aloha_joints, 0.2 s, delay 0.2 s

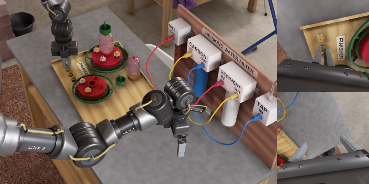R joints 46 -12 -11 61 -2 -108 18, 647 -89 239, 0 0 -100, 0 -100 0, 110. L joints 62 69 -120 86 -33 -7 9, 326 568 42, 0 0 -100, 99 -14 0, 11. Torso joints 901. Camera 354 -1004 1388, 13 70 -70, 98 -18 0
[1.081, 1.202, -2.102, 1.504, -0.572, -0.118, 0.153, 0.10, 0.798, -0.212, -0.185, 1.070, -0.040, -1.890, 0.318, 1.00, 0.901]

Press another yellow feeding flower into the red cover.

[1.199, 1.240, -2.138, 1.597, -0.653, -0.143, 0.186, 0.00, 0.799, -0.212, -0.184, 1.072, -0.040, -1.893, 0.317, 1.00, 0.900]
